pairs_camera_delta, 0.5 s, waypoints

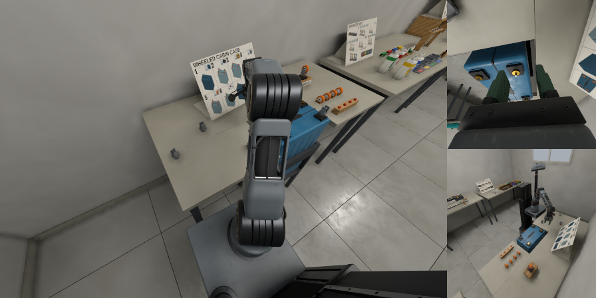R 142 -207 760, 17 52 84, -52 -68 53, 50. Base. Head -27 52. Camera 609, 0 -62 -79

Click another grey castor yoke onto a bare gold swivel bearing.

position x=-197 y=+21 z=-7 rotation rx=-4.4 ry=-6.1 rz=+5.0 | base forward=+0 left=+0 turn_left=+0.0 | head pan=+0.1 tilt=+0.0
